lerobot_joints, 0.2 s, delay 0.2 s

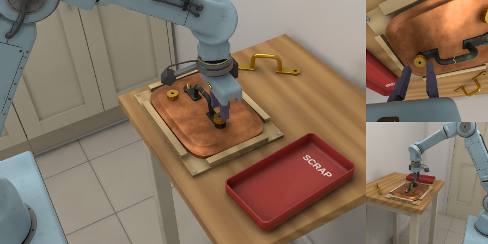R joints 13 26 6 98 -21 66 -19, 556 -77 74, 0 0 -100, 9 100 0, 33. Torso joints 374. Camera 198 -744 709, 29 69 -67, 89 -45 -8
{"j1.pos": 13.2, "j2.pos": 25.9, "j3.pos": 6.2, "j4.pos": 97.8, "j5.pos": -21.3, "j6.pos": 66.1, "j7.pos": -18.6, "grip.pos": 46, "t1.pos": 373.8}

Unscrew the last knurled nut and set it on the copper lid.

{"j1.pos": 4.6, "j2.pos": 27.8, "j3.pos": -6.7, "j4.pos": 94.8, "j5.pos": -14.9, "j6.pos": 67.6, "j7.pos": 26.9, "grip.pos": 46, "t1.pos": 373.8}
